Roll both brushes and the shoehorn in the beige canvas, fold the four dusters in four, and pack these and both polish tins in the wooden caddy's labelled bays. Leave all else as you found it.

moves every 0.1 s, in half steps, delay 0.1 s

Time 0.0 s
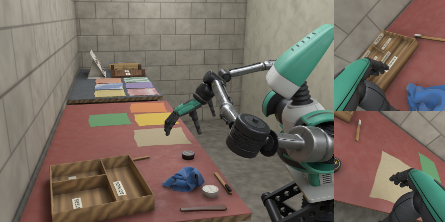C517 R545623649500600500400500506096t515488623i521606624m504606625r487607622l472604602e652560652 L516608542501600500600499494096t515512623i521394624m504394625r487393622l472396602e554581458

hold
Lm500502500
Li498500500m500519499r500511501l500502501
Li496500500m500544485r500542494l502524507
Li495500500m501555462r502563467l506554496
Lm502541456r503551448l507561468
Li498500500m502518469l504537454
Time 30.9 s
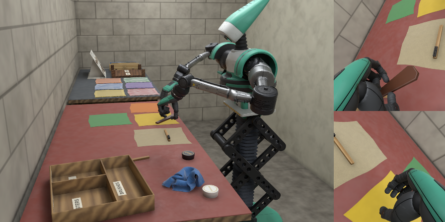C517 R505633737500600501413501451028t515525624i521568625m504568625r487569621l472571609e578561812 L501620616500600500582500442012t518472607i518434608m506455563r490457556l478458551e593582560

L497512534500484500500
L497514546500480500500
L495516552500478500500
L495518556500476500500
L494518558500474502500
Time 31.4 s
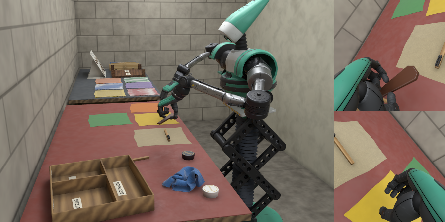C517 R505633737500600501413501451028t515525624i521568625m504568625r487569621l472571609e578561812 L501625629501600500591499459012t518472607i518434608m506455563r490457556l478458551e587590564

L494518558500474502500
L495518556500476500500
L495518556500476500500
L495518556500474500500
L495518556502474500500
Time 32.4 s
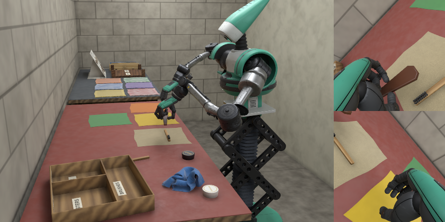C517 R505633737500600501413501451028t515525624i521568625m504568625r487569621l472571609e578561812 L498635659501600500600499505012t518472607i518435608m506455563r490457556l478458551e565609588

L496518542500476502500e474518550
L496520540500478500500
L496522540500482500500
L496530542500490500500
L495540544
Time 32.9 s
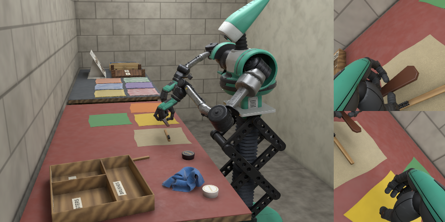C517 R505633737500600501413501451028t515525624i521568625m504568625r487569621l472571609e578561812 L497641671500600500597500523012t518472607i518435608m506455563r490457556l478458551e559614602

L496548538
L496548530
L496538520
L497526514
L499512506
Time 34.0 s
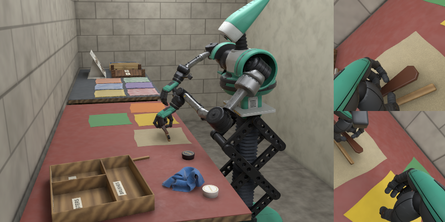C517 R505633737500600501413501451028t515525624i521568625m504568625r487569621l472571609e578561812 L495654679500600500597500523012t518472607i518435608m506455563r490457556l478458551e560618608

L500520502500504500500e501498496
L498524500
L498522500500502500500
L500518500500502500500
L500512500500502500500
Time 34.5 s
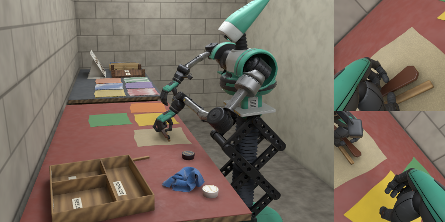C517 R505633737500600501413501451028t515525624i521568625m504568625r487569621l472571609e578561812 L495659679500600500598500520012t518472607i518435608m506455563r490457556l478458551e560618608

L500506500
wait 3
L500500500
L500502500
L500504500
L500504500
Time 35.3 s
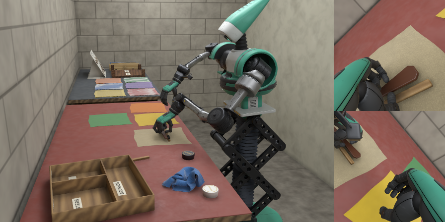C517 R505633737500600501413501451028t515525624i521568625m504568625r487569621l472571609e578561812 L495661679500600500598500520012t518472607i518435608m506455563r490457556l478458551e561618608

L500504500
L500504500
hold
hold
hold
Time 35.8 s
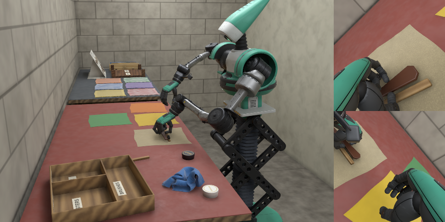C517 R505633737500600501413501451028t515525624i521568625m504568625r487569621l472571609e578561812 L495662679500600500598500520012t518472606i518434608m506455563r490457556l478458551e561619608

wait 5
Lt500498500i500503499
Lt499500500i500501500
Lt500501500i500499500
L500500500t500502500i500498500
Lt500503500i500498500
Lt500504500i500497499
Lt499506500i499496499m500501504r500501504l500501503
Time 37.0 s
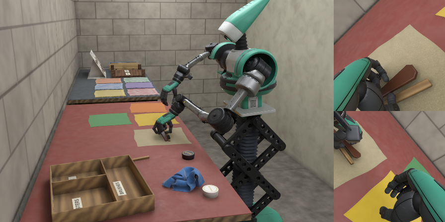C517 R505633737500600501413501451028t515525624i521568625m504568625r487569621l472571609e578561812 L495662679500600500598500520016t518475606i517432608m506455563r490457556l478458551e561618608

Li499497500m500502507
Lt499504500m500502507r500502507l501502506
Lm500500506l500501503
L500498500m500499505r499500503
Lt500500501r500500502l500500502
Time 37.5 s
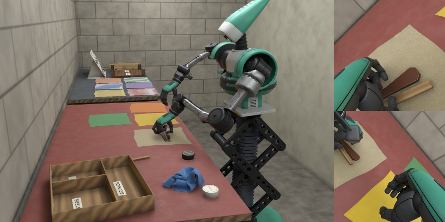C517 R505633737500600501413501451028t515525624i521568625m504568625r487569621l472571609e578561812 L495662679500600500598500520023t516480606i517428608m506457571r490459563l478460556e561618608

Lr500500502
Lt500499501
Lr500500502l501500502
Lt500499500
Lt500499500
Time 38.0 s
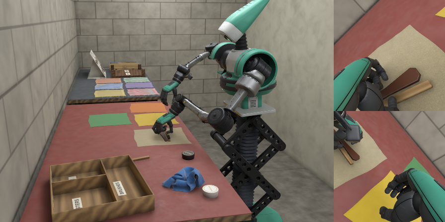C517 R505633737500600501413501451028t515525624i521568625m504568625r487569621l472571609e578561812 L495661679500600500598500520022t516479607i517428608m506456574r490459566l479461559e561618608

Lt500499500
Lt500499500
L500492500
L500480500r500501500
L500462500
L500444500
L496434491
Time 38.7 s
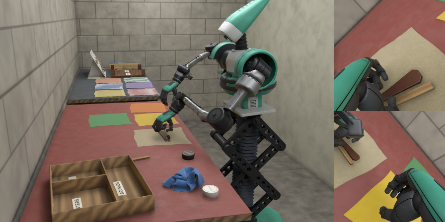C517 R505633737500600501413501451028t515525624i521568625m504568625r487569621l472571609e578561812 L495656679500600500598500520021t516478607i517428608m506456574r490460566l479461559e559617608

L492434478
L488446467500506500500
L487466465500516500500
L485480464498524502500e503476454
L485488462496528501500
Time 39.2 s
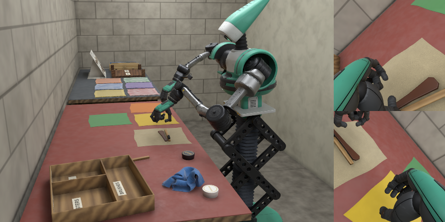C517 R505633737500600501413501451028t515525624i521568625m504568625r487569621l472571609e578561812 L492642672500600500599500512021t516478607i517428608m506456574r490460566l479461559e558612600

L484492456496530501500
L480494449498530502500
L479496443498530502500t501497500i500502500
L478496438495530503500t500497499i500503499m500500499r500500499
L478496438495530503500t500498500i500502500m500500501
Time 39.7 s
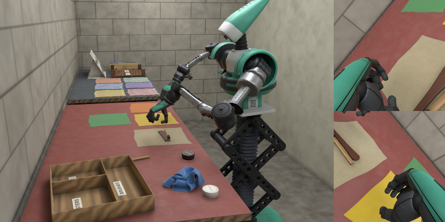C517 R505633737500600501413501451028t515525624i521568625m504568625r487569621l472571609e578561812 L487640658497600496599502483019t517477607i517429608m506456574r490460566l479461559e564606586

L477496440498530502500i500501500m500500501
L477496440498528502500t500498499i500503499m500500499r500499499l500500499
L478496438495528503500t501499500i500501500m500500499r500500501l500501500
L478496438495530503500t500499499i500503499r499500500
L478496438498530502500t501499501i500500501m500500501r500500501l500500501
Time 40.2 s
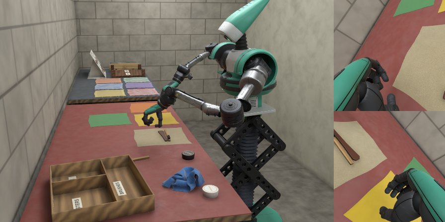C517 R505633737500600501413501451028t515525624i521568625m504568625r487569621l472571609e578561812 L480640642494600494590503457015t517474606i517432607m506456573r490460566l479461559e569599576

L478496438498530502500t500499500i500502500
L478496438496530501500i500499500
L477496440496530501500
L476496440495530503500i500499500
L477496440495530503500
